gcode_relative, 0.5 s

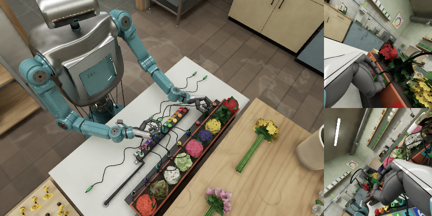R 529 33 1015, 8 99 15, 100 -9 3, 2, tips 18 34 107, 18 57 107, 6 45 62. L 669 318 929, 96 -17 -23, -17 -98 0, 0, tips 18 -35 107, 19 -53 109, 6 -44 74. Base. Camera 808 -325 1945, -30 40 -87, 74 67 5

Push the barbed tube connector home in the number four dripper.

T1 G91 G1 X0.0 Y0.0 Z0.0 A0.0 B0.0 C0.0 S0.0
T2 G91 G1 X-1.8 Y0.0 Z-20.0
T2 M100 (thumb) 4.0 -22.8 -17.8
T2 M100 (index) 4.5 21.4 -19.3
T2 M100 (middle) 0.2 0.1 -4.5
